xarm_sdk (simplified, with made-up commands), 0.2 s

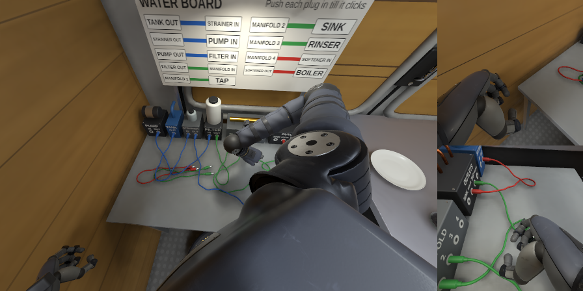R 284 -442 80, 36 -38 -85, -89 -41 -19, 13, tips 17 27 106, 17 67 107, 6 43 74, -10 40 66, -22 39 59. L 368 242 152, 18 -46 -87, -93 -36 0, 14, tips 17 -27 106, 17 -67 108, 7 -43 75, -10 -40 66, -22 -39 59. Base. Head -43 54. Camera 103 -50 704, 43 -40 -81, -68 -73 0
right.set_servo_cartesian([284.4, -442.3, 79.6, -167.5, -29.2, -71.5])
right.set_gripper_position(119)
right.move_thumb(17.3, 26.7, 106.4)
right.move_index(17.4, 66.9, 107.4)
right.move_middle(6.2, 43.5, 74.5)
right.move_ring(-9.7, 40.4, 66.3)
right.move_little(-21.6, 38.7, 59.4)
left.set_servo_cartesian([368.1, 242.2, 151.7, 180.0, -29.9, -68.6])
left.set_gripper_position(120)
left.move_thumb(17.2, -26.6, 106.5)
left.move_index(17.4, -67.0, 107.5)
left.move_middle(6.7, -43.4, 74.7)
left.move_ring(-9.9, -40.0, 66.2)
left.move_little(-21.6, -38.8, 59.3)
base.move(0.0, 0.0, 0.0)
head.move(-43.1, 54.3)

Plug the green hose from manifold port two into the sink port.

right.set_servo_cartesian([251.3, -408.7, 73.3, -173.4, -29.7, -83.1])
right.set_gripper_position(122)
right.move_thumb(17.4, 26.4, 106.4)
right.move_middle(6.2, 43.5, 74.6)
right.move_ring(-9.8, 40.5, 66.3)
right.move_little(-21.5, 38.6, 59.3)
left.set_servo_cartesian([368.5, 242.0, 151.6, 179.9, -29.9, -68.6])
left.set_gripper_position(122)
left.move_thumb(17.2, -26.7, 106.5)
left.move_index(17.2, -66.2, 107.5)
left.move_middle(6.7, -43.4, 74.8)
left.move_ring(-9.9, -40.4, 66.1)
left.move_little(-21.2, -38.8, 58.9)
head.move(-43.0, 54.3)
